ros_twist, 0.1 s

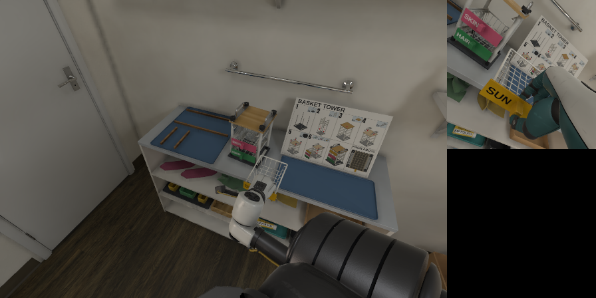R 294 -466 144, 12 -33 -94, 30 -89 35, 13, tips 15 28 124, 15 66 125, 7 45 62, -10 43 56, -22 41 51. Base. Head -43 43. Camera 49 -61 786, 54 -50 -68, -68 -73 0

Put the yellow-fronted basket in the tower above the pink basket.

twist: {linear: {x: 0.156, y: 0.093, z: 0.071}, angular: {x: 0.02, y: 0.02, z: -0.08}}
gripper: {position: 0.000}
thumb: {thumb_x: 0.000, thumb_y: 0.000, thumb_z: 0.000}
index: {index_x: 0.000, index_y: 0.000, index_z: 0.000}
middle: {middle_x: 0.000, middle_y: 0.000, middle_z: 0.000}
ring: {ring_x: 0.000, ring_y: 0.000, ring_z: 0.000}
little: {little_x: 0.000, little_y: 0.000, little_z: 0.000}
cmd_vel: {linear: {x: 0.000, y: 0.000}, angular: {z: 0.00}}
head: {pan: 0.00, tilt: 0.00}
